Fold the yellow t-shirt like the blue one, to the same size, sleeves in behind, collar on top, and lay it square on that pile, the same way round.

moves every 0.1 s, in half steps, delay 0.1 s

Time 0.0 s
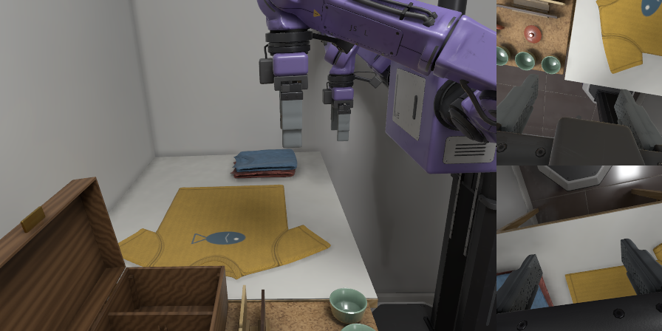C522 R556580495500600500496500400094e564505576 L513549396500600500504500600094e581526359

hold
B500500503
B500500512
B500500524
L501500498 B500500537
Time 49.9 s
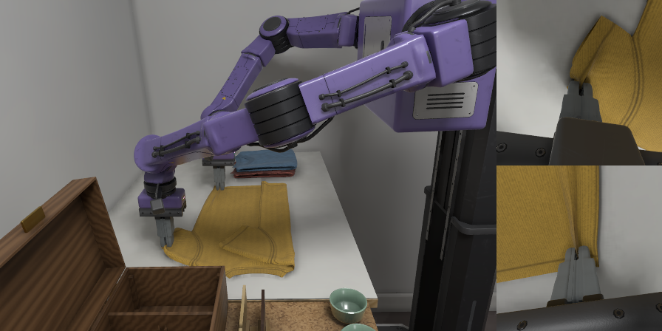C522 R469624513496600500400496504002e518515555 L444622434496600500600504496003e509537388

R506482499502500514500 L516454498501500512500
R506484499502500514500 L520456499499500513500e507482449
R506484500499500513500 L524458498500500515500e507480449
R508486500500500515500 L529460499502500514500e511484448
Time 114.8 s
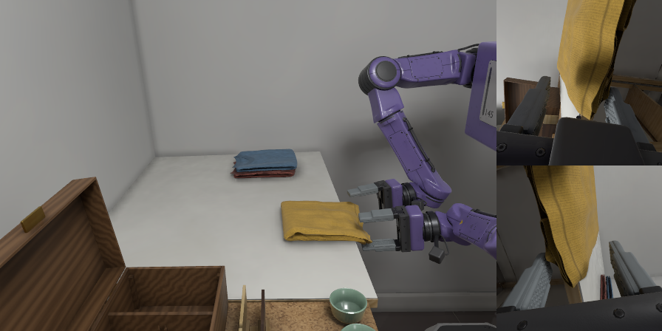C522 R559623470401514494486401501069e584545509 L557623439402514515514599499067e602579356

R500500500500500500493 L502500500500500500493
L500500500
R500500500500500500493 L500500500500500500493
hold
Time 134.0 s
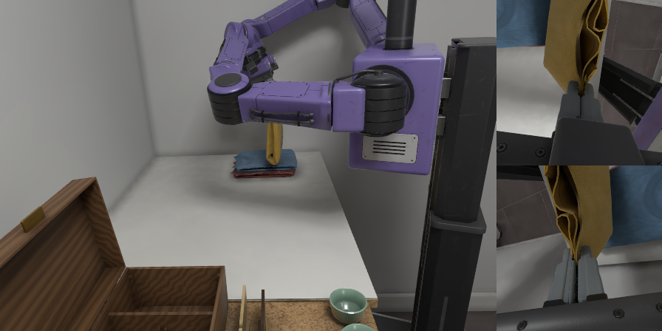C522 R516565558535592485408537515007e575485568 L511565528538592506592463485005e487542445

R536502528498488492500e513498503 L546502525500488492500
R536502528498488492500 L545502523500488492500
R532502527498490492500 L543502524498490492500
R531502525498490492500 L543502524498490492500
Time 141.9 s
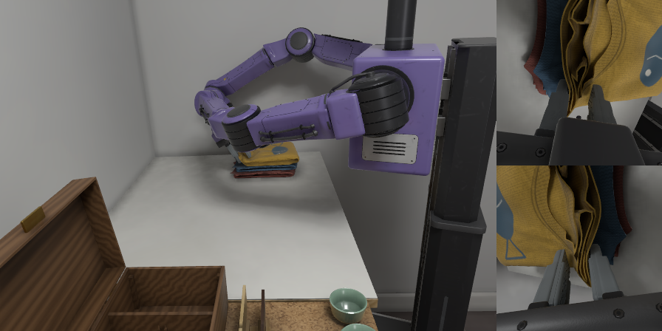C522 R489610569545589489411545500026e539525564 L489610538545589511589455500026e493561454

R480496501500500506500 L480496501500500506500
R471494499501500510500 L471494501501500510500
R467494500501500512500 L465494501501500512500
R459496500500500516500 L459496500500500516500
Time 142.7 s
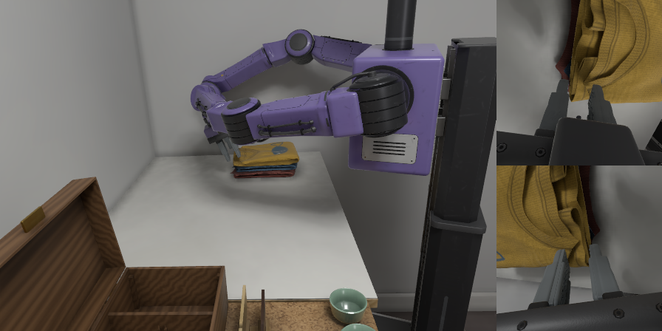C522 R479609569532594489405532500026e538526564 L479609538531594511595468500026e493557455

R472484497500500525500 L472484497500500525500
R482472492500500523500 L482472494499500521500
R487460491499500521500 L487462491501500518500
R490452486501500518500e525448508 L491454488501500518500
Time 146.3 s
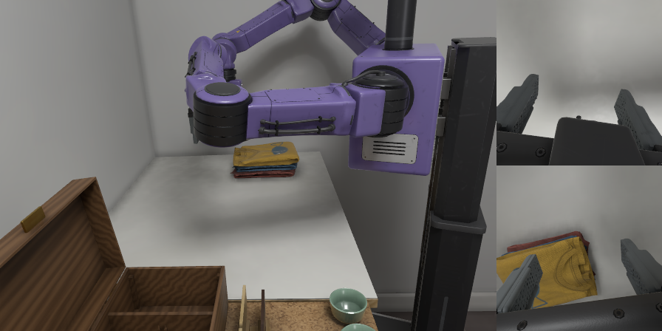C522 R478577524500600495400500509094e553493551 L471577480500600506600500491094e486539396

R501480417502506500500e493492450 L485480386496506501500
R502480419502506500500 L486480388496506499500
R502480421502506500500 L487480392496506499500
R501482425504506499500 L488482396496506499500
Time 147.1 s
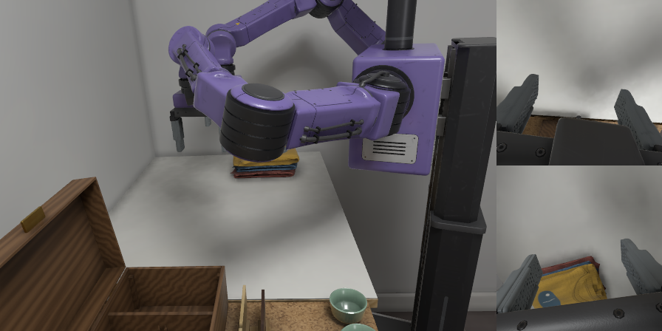C522 R478571501500600499401500515094e551492537 L468571448500600503599500485094e499536373

R502486442e486514479 L491486418496504501500
R501486446502504500500e487514483 L491486424496504499500
R502490460e489512488 L494492446
R500494477 L496494470
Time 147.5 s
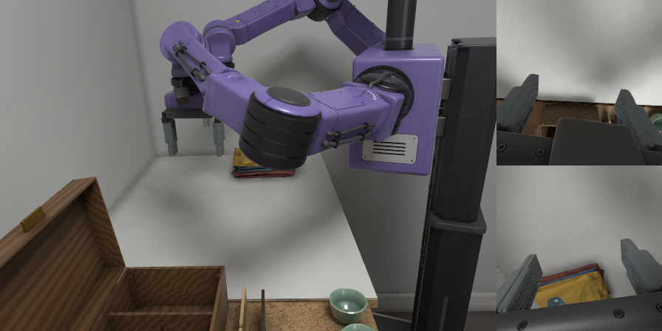C522 R479569491500600500402500518094e549494533 L466569434500600501598500482094e508537365

hold
hold
hold
hold
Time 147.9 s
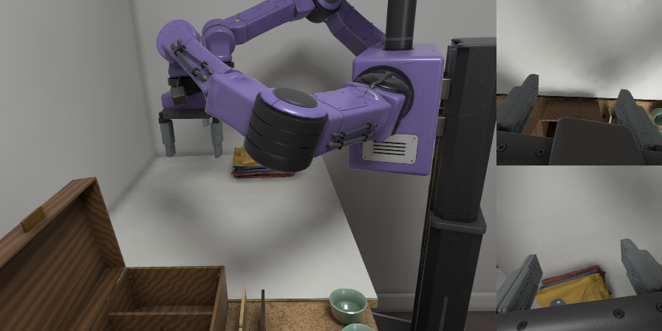C522 R478568490500600500402500518094e548494533 L466568433500600500598500482094e508537364

hold
hold
hold
hold
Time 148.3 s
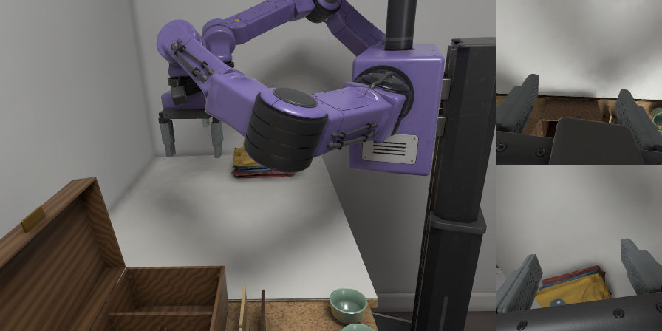C522 R478568490500600500402500518094e548494533 L466568433500600500598500482094e508537364

hold
hold
hold
hold
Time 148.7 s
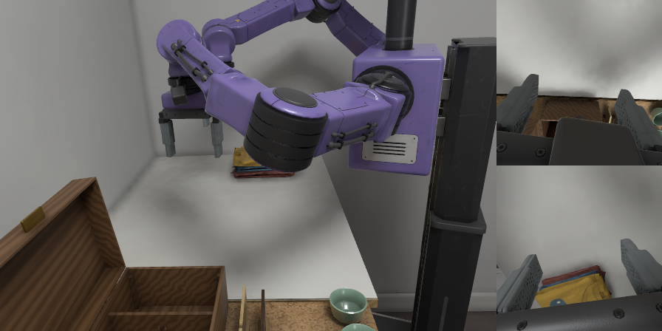C522 R478568490500600500402500518094e548494533 L466568433500600500598500482094e508537364

hold
hold
hold
hold
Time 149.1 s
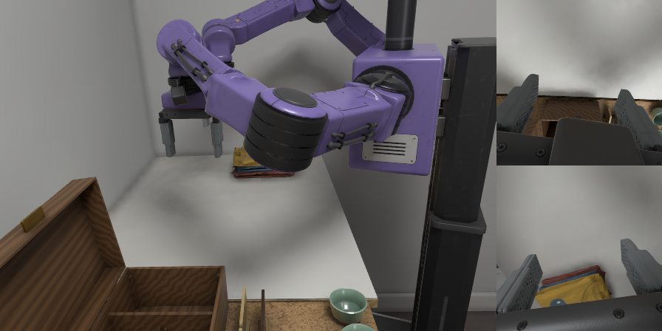C522 R478568490500600500402500518094e548494533 L466568433500600500598500482094e508537364

done
